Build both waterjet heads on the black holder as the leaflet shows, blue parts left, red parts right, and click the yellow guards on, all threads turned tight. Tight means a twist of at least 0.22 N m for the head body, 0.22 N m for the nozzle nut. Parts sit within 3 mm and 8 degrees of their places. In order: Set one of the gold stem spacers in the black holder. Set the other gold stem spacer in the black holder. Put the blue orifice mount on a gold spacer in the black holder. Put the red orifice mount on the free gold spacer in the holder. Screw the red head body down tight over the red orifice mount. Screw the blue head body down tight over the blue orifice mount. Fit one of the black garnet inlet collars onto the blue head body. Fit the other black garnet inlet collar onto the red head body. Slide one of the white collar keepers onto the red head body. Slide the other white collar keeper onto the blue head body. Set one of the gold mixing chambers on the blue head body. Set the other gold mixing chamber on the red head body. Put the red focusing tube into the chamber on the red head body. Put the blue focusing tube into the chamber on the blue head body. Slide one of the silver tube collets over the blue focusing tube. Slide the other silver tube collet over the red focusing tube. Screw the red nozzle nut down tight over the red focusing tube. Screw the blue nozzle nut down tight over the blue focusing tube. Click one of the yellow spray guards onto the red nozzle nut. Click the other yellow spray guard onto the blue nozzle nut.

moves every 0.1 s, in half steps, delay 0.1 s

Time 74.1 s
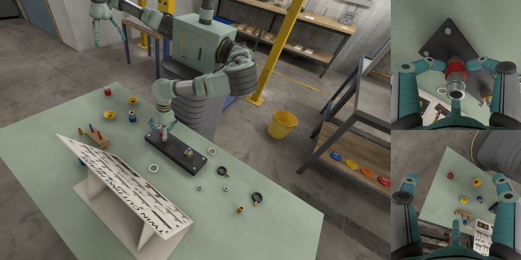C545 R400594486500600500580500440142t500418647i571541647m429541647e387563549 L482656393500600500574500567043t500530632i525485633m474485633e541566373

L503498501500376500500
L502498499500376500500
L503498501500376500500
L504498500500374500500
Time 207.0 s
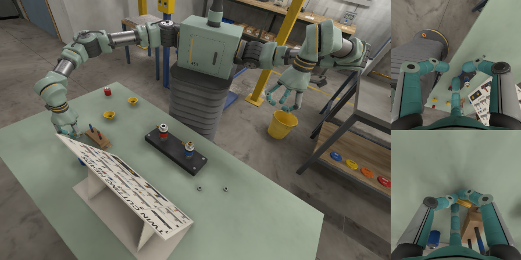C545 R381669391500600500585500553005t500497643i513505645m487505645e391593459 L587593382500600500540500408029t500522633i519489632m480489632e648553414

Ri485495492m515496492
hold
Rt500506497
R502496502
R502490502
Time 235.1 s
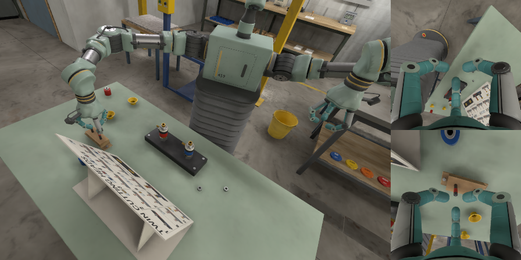C545 R414648385500600500437500578029t500478632i519511632m480511632e418583455 L620593364500600500540500408029t500522633i519489632m480489632e680554395

hold
hold
R500510500
R500524500
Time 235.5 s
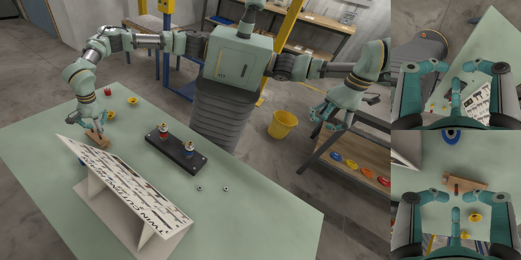C545 R414648385500600500437500578029t500478632i519511632m480511632e418583455 L620593364500600500540500408029t500522633i519489632m480489632e680554395

R500534502
R500534502
R500528502
R500522502
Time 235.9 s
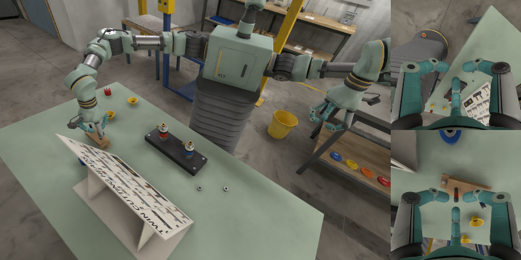C545 R414653385500600500437500578029t500478632i519511632m480511632e419585455 L620593364500600500540500408029t500522633i519489632m480489632e680554395

hold
hold
R500498502
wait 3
Rt500504500i497498500m503498500
Rt500505500i496498500m504498500
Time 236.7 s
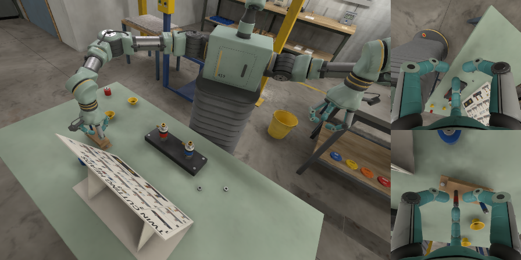C545 R414656385500600500437500578029t500478632i519511632m480511632e419587454 L620593364500600500540500408029t500522633i519489632m480489632e680554395

Ri496498500m504498500
Rt500503500i496498500m504498500
Rt500503500i496497500m504498500
Rt500503500i496497500m504498500
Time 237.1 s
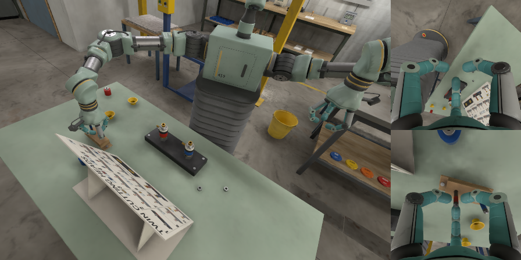C545 R414656385500600500437500578020t500483632i515509632m484509632e419587455 L620593364500600500540500408029t500522633i519489632m480489632e680554395

Rt500504500i496497500m504498500
Rt500504500i496498500m504498500
Rt500504500i496498500m504497500
Rt500504500i496498500m504497500
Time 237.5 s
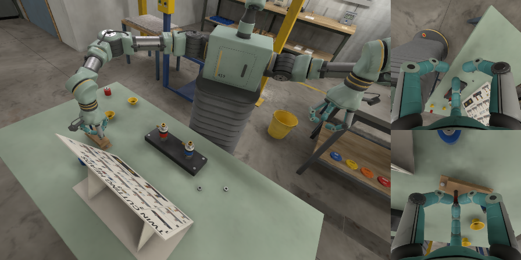C545 R414656385500600500437500578011t500486632i511506632m488507632e419587455 L620593364500600500540500408029t500522633i519489632m480489632e680554395

Rt500499500i499500499m501499499
R502494502t500502498i495497496m505498496
R502482502t500505496i492495493m508495493
R500466502t500508495i490494492m510494492
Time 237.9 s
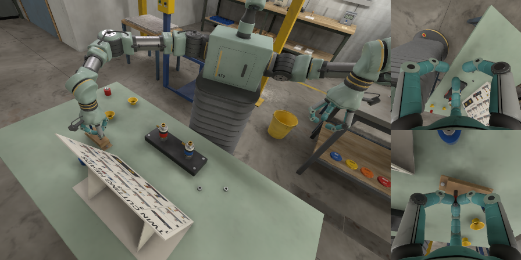C545 R414656385500600500437500578007t500488633i509505633m490506633e419587455 L620593364500600500540500408029t500522633i519489632m480489632e680554395

R500452502
R500448502m509495493
R502450502
R502456502
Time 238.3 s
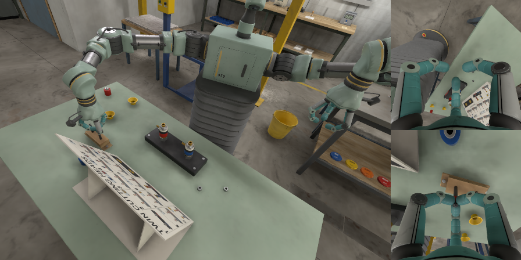C545 R414649385500600500437500578005t500489632i508505632m491505632e419584455 L620593364500600500540500408029t500522633i519489632m480489632e680554395

R502468502
hold
hold
hold
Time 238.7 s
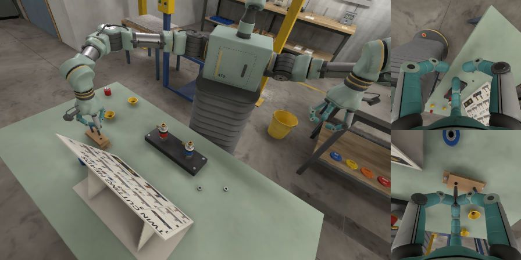C545 R414644385500600500437500578005t500489632i508505632m491505632e419581455 L620593364500600500540500408029t500522633i519489632m480489632e680554395

R531486505
R564474510
R597462513
R612456517
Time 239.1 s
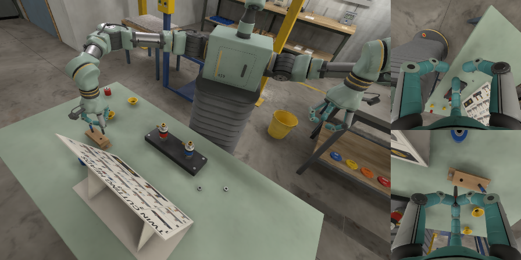C545 R421641385500600500437500578005t500489632i508505632m491505632e418580456 L620593364500600500540500408029t500522633i519489632m480489632e680554395

R620452518
R622452518
R624452517
R624454517
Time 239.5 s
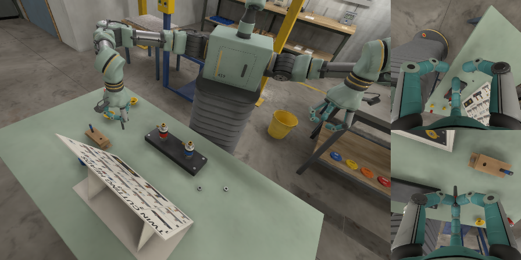C545 R440634388500600500437500578005t500489632i509504632m491505632e419578455 L620593364500600500540500408029t500522633i519489632m480489632e680554395

R622454518
R622454518
R622452518
R618458518
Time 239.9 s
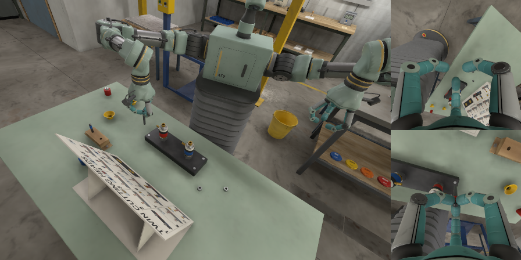C545 R465625391500600500437500578005t500489632i509504632m491505632e421574448 L620593364500600500540500408029t500522633i519489632m480489632e680554395

R595486516
R569516512
R535526507
R513514504
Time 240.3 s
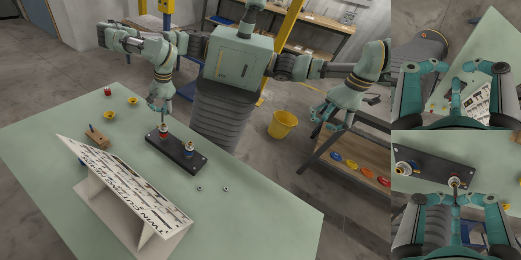C545 R480623393499600500437500578005t500489632i509504632m491505632e426572437 L620593364500600500540500408029t500522633i519489632m480489632e680554395

hold
hold
hold
hold
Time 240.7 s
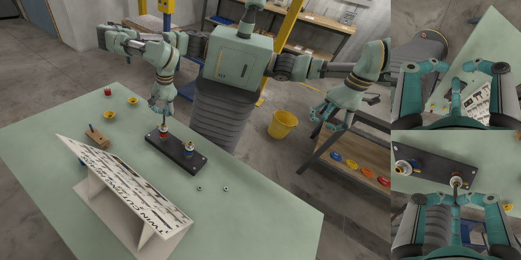C545 R482625393500600500437500578005t500489632i509504632m491505632e427574436 L620593364500600500540500408029t500522633i519489632m480489632e680554395

hold
R498498502
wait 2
R497504505t500507495i491496494
R495508505
R495510505
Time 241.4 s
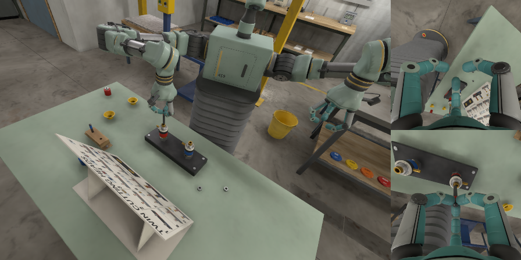C545 R482626393500600500437500578005t500490632i509504632m491505632e427574436 L620593364500600500540500408029t500522633i519489632m480489632e680554395

R496508503
R498508502
R500508502
R500506502
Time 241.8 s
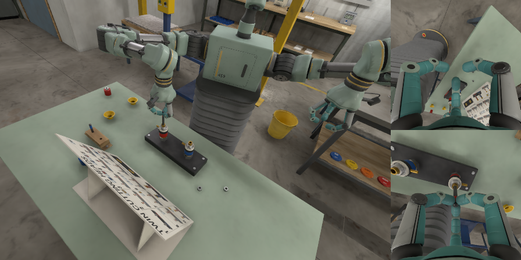C545 R481628394500600500437500578005t500490632i509504632m491505632e426575437 L620593364500600500540500408029t500522633i519489632m480489632e680554395

hold
hold
hold
R500508502
R500518502
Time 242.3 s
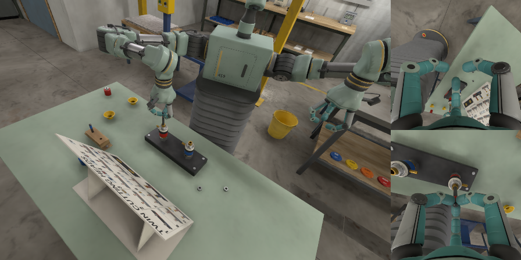C545 R481629393500600500437500578005t500490632i509504632m491505632e426576437 L620593364500600500540500408029t500522633i519489632m480489632e680554395

R501524504
R501520504
hold
hold
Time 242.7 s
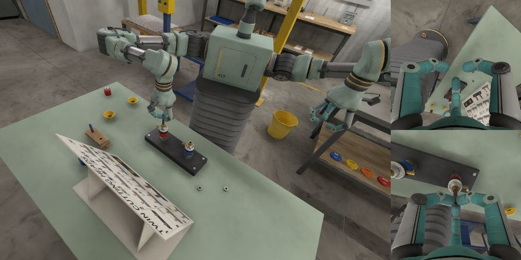C545 R481632394500600500437500578005t500490632i509504632m491505632e426578437 L620593364500600500540500408029t500522633i519489632m480489632e680554395

R498502502
hold
hold
Rt500505496i493497495m507496495
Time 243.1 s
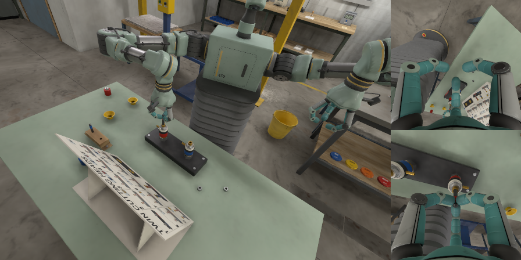C545 R481633394500600500437500578005t500490631i509504632m491505631e426578437 L620593364500600500540500408029t500522633i519489632m480489632e680554395

Rt500502498i497499498m503498498
Rt500499500i501500500m499500500
R500496502t500498500i502501500m498501500
R500474502t500497500i503502500m497502500
R496448503t500496500i503502500m497502500
R474432502t500492501i507504501m494504501
